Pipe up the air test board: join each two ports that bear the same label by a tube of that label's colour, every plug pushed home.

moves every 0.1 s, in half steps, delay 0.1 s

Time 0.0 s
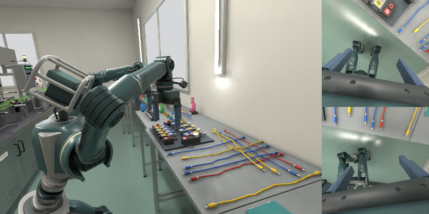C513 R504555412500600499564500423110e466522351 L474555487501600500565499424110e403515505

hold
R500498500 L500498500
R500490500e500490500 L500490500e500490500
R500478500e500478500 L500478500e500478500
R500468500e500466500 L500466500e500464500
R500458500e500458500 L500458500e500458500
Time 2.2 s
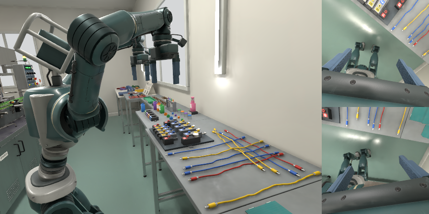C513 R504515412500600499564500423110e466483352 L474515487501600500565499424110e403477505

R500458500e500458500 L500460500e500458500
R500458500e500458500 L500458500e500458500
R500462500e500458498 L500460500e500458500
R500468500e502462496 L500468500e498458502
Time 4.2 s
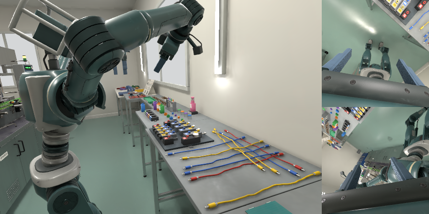C513 R501498422455557569463559428069e472491337 L440508512501600500565499424110e367460530

R523462513523526575500e508534490 L424528547
R530460509521522577493e508530492 L424530545
R536462505519516579500e510526496 L422534543
R540464502519512579493e510524498 L424536539e432566541
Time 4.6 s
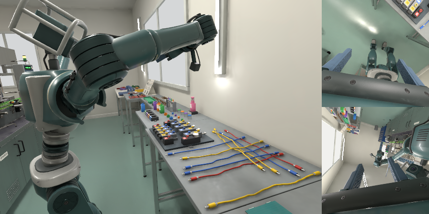C513 R505490424450518585424537447056e474498335 L424514522501600500565499424110e351469540

R546468500517506581500e512526500 L424540539
R550470500517502581493e518526505 L426542537
R556476498515498581500e522530507 L427544533
R558480496515494579493e524530509 L427548529
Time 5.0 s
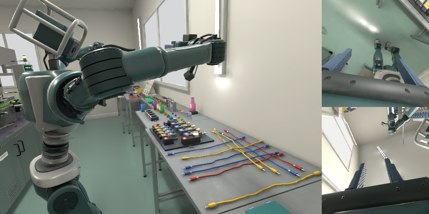C513 R515483425456479587412494454042e477503335 L408522530501600500565499424110e336483547

R562484499515488579500 L429552529e437592513
R566490501515486581494 L429554527e442602510
R568498501517482579500 L431556523e442598498
R570504503517478579500 L431560519
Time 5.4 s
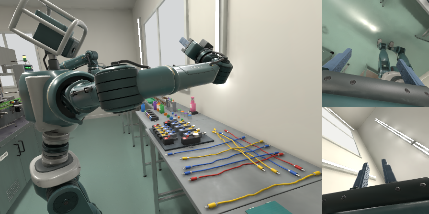C513 R527480424471449581431452445029e481511337 L393533536501600500565499424110e322501550

R570512507517474577500 L433562517500502500500
R572516511517472577500 L435564515
R571524515517470575500 L437568511
R569528519517466575500 L440570510e448580444
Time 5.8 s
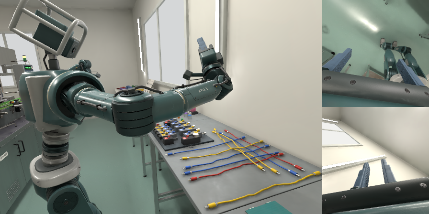C513 R542482426492429570476433430029e487525341 L379546540501600500564499424110e310523545

R567536525517464573500 L442572506e441560429
R567540531519464573500 L442574504e435540417
R563546537519464573500 L446574500e438524411
R558550542519462571500 L448576498e444502410
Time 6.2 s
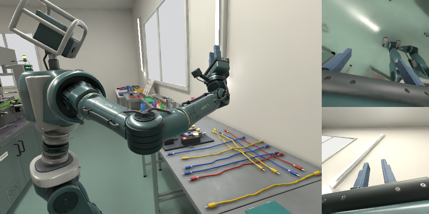C513 R556489431516423562529444423029e491538348 L367561542501600500565499424110e298537531

R554554548521460569500 L452578494e448482412
R550558554521460569500 L454580494e455476416
R544562558521460569500 L456580492e469488425
R537564562521460569500 L458580488e475496429
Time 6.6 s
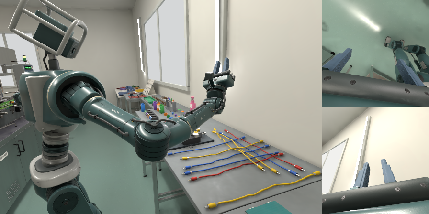C513 R567500441537428558570481431029e494547356 L356578541500600500565500424110e287535513

R531568569521462569500 L461582484
R527570573521462569500 L465584483e484466457
R519574579523462571500 L467586481e489442482
R513574581523462571500 L469584479e498432508
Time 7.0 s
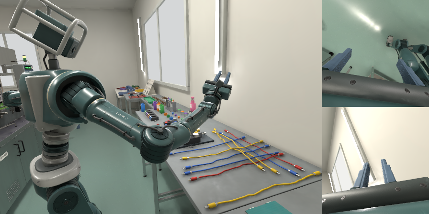C513 R574514455553441561584530455029e496553365 L348595538500600500564500424110e283532500

R505574582521464571500e502530546 L473584477500498498500e505436528
R499574582521466571500e500530548 L475586477e512446549
R491574582521468571500e498526546 L479584475e521462565
R482574585519470571500e509504536 L481584473e529480577
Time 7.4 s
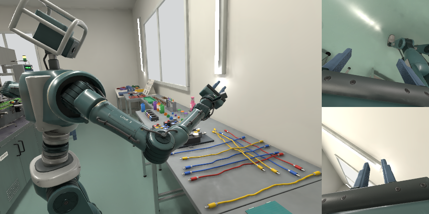C513 R575529472562461568565574483029e496560375 L341613534500600500565500424110e284519505

R477572583519472571500e523470523 L485582473e536496586
R473574579517474573500e529456519 L487584471498500500500e544512590
R475566565515480567500e525460519 L491574472e547522582
R476552551510486554500e519468517 L495558478e543526566
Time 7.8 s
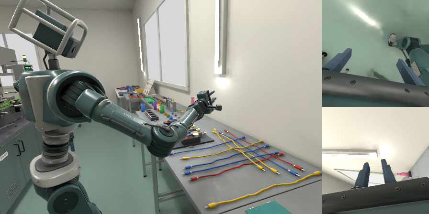C513 R570544490561483577520598505029e500557382 L338631528500600500565500424110e291517523

R485530529505492532500e512480510 L499532486e526516539
R494512510501496514500 L500512496
hold
hold
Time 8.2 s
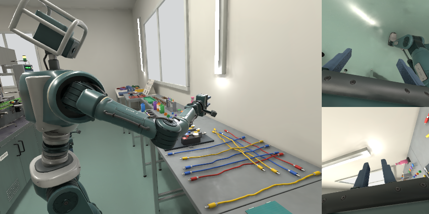C513 R567551497559495581494599510029e502553384 L337639525500600500564500423110e297521532

hold
R498500502
R490500508500494500500
R475504519498486500500
R461508528496478502500
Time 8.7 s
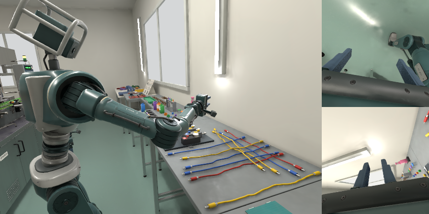C513 R566551497557496582493599510029e502553384 L337639525500600500564500424110e297521532

R446512536494470504500
R434520539490462506500
R420528539488456507500
R409536532484452509500e506482502
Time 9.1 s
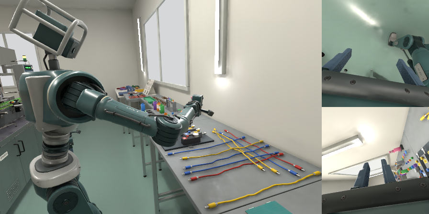C513 R556554504540501592490599504029e503550385 L337639525500600500564500424110e297521532

R397544524478446511500e506482502
R389554511471444515500
R384562495467442517500
R383568477461442518500
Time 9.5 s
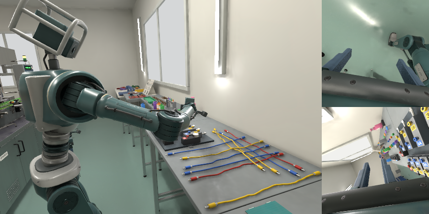C513 R535563509504517598483597483029e505546385 L337639525500600500564500423110e297521532

R390572455455444520500
R399572434449446520500
R407570414445450520500
R422564401443454518500
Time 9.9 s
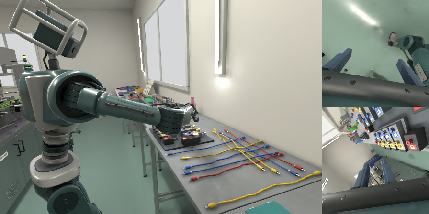C513 R512578500462544582484584448029e506541386 L337639525500600500564500424110e297521532

R434556391441458518500
R449542386439462516500
R461532382439466514500e506474504
R473520385443470512500
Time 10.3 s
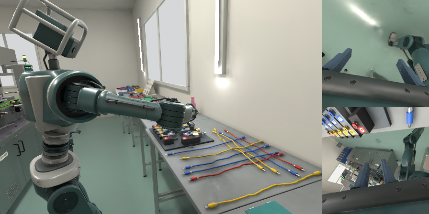C513 R498589478437564543496553415029e507537385 L337639525500600500564500424110e297521532

R484510395450476510500
R492504408454480506500
R495498422460482504500
R497494438468486505500
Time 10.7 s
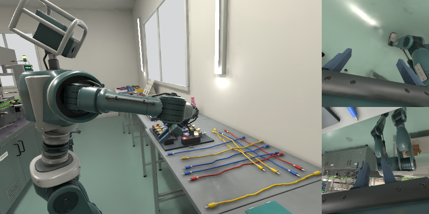C513 R494592456428569506510519402029e508533385 L337639525500600500564500424110e297521532

R500494454476490503500
R501496472486494501500
R500498488
R500500496498500500500
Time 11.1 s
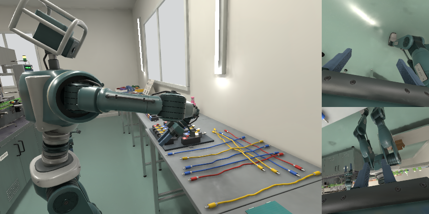C513 R494591446427567488517501401029e508532385 L337639525500600500564500424110e297521532

hold
hold
hold
B500498500
B501495501
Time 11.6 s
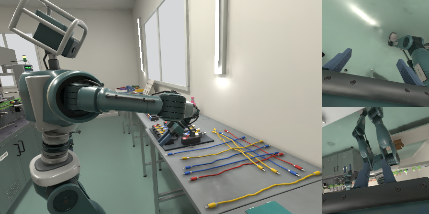C513 R494591445427567487517500401029e508532385 L337639525500600500564500424110e297521532

B502490503
B503485505
B504480506
B504476507
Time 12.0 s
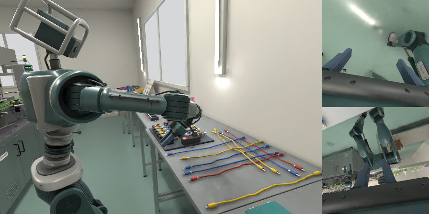C513 R498591443427567487518500402029e511532384 L340639521500600500565500424110e300521529

B505472508
B505469509
B506467510
B507464510
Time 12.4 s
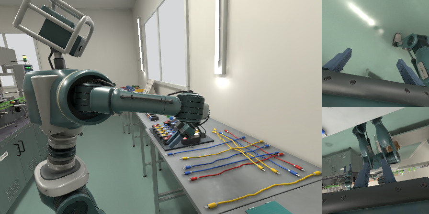C513 R507591438427567485520500402029e521532379 L347639513500600500567500426110e306521520

B507463511
B507462511
B507461511
B508460511
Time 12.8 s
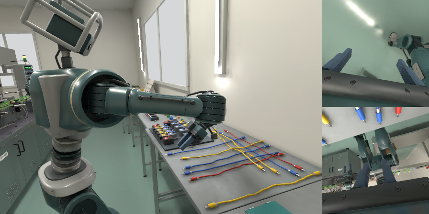C513 R519591432428567483523500403029e535532374 L357639501500600500569500428110e315521507

B508461511
B507464511
B506466510
B506468510
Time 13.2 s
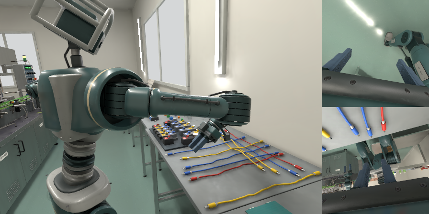C513 R531591426428567480526500404029e549532368 L367639490500600500572500430110e326521495

B505471509
B505475507
B504479506
B503484505
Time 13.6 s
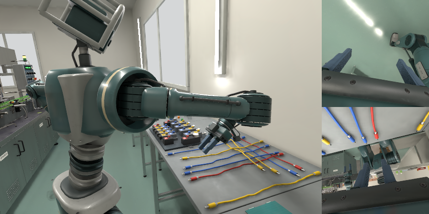C513 R541591422429567479528500404029e561532364 L375639482500600500573500432110e334521485

B502488504
B501493502
hold
hold
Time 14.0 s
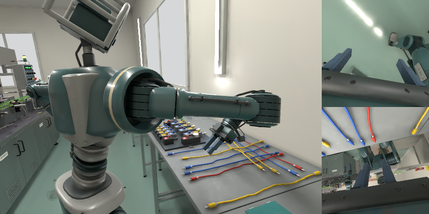C513 R544591421429567478529500404029e566532363 L378639479500600500574500433110e338521481

R500524494
R500550488
R495560486
R486548491
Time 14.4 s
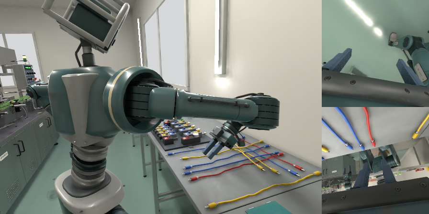C513 R544598419429567478529500404029e565534363 L378639479500600500574500433110e337521481

R488528496
hold
hold
hold
hold
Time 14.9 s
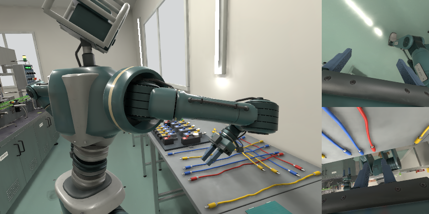C513 R542603418429567478530500404029e565537363 L378639479500600500574500433110e338521481

R490514500
R478530495500498500500
R466544493
R462550492500496500500
R458556490
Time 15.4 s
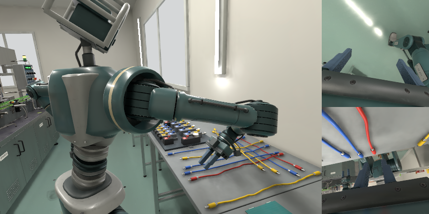C513 R538608417429567477530500405029e564539363 L378639479500600500574500433110e338521481

R458554490500496500500e496518510
R468542491
R478528493
R488514496
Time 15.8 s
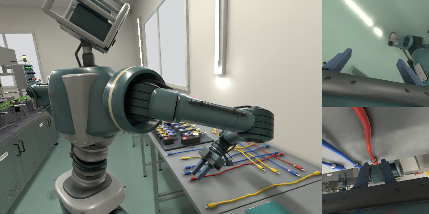C513 R530618415430567475533500406029e563543364 L378639479500600500574500433110e337521481

hold
hold
R496504498500500500471
hold
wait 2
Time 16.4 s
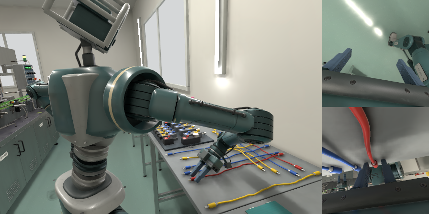C513 R529620415430567475533500406029e563544364 L378639479500600500574500433110e338521481

hold
hold
hold
hold
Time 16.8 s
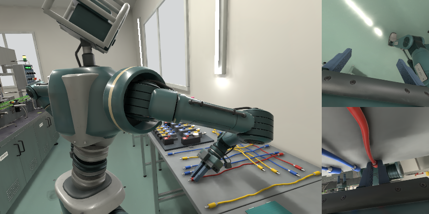C513 R529620415430567475533500406013e563544364 L378639479500600500574500433110e337521481

R498504502
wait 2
R504472504502502494500
R510436506504502488500
R524400509509500478500
R532384509509500470500
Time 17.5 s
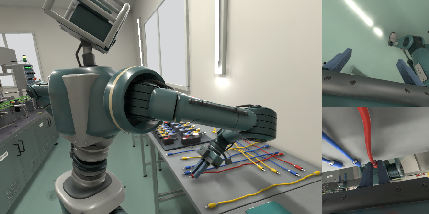C513 R530614415432570477532500405012e564540361 L378639479500600500574500433110e337521481

R539378514511500464500
R541380514512502462500e503430470
R545380516514502461500
R549380516514500457500
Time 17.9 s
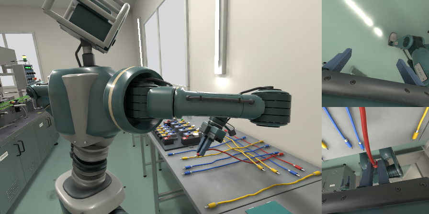C513 R538589418451586484532500405012e565527353 L378639479500600500574500433110e337521481

R551380518514500455500
R553380518514502453500
R553378518514502451500
R553378518516500451500e494448504
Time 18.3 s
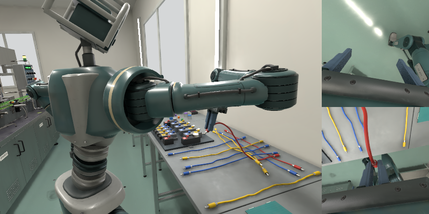C513 R548564422482598494531500405012e565515350 L378639479500600500574500433110e338521481

R555378520516500451500e492444508
R557376520516502451500e492448512
R555376520514502451500e491450516
R553378524514504453500e489448520
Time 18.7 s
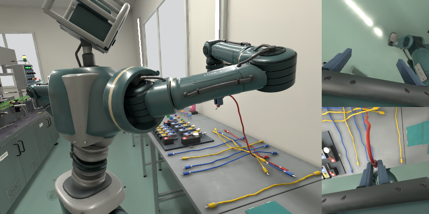C513 R560538426517598505530500405012e563505351 L378639479500600500574500433110e337521481

R552406546509510464500e486442539
R553440570505518478500e485444565
R544482586502518490500
R529510583502512496500
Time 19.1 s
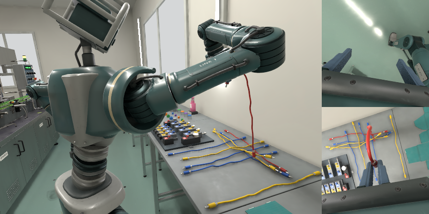C513 R571518435542590509523499403012e561493360 L378639479500600500574500433110e338521481

R514520553500506498500
hold
R500504502
hold
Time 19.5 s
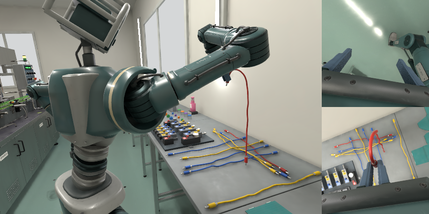C513 R575520446544589507517499401012e560492370 L378639479500600500574500433110e337521481

hold
B502500501
B508504505
B518510510
